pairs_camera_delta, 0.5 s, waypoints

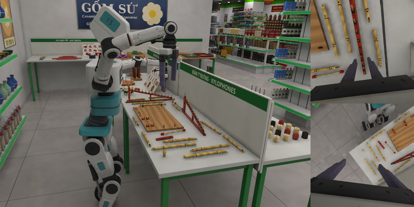R 66 -116 1281, -2 95 32, 46 -27 85, 128. L 78 -126 2414, -2 95 31, -25 -31 92, 40. Base. Camera 739, 2 -95 -31

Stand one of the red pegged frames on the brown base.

R: position x=+0 y=+0 z=+0 | L: position x=+0 y=+73 z=+22 rotation rx=+0.4 ry=-0.4 rz=-0.3 | base forward=+0 left=+0 turn_left=+0.0
